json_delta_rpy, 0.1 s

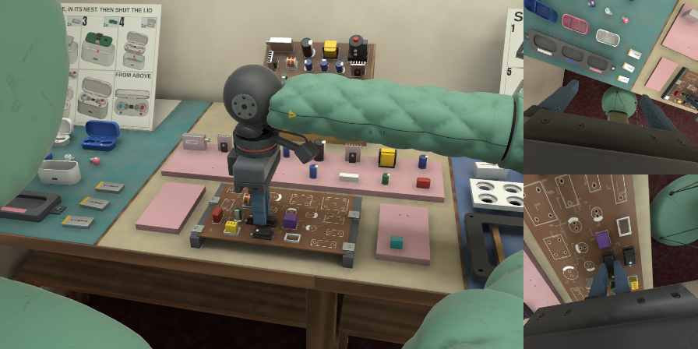R 618 -110 864, 0 -1 -100, -99 13 0, 13. L 679 293 1086, 0 0 -100, 0 -100 0, 110. Camera -57 -213 1350, 85 12 -52, 12 -99 -4

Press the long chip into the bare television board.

{"right": {"grip": 0.25}}
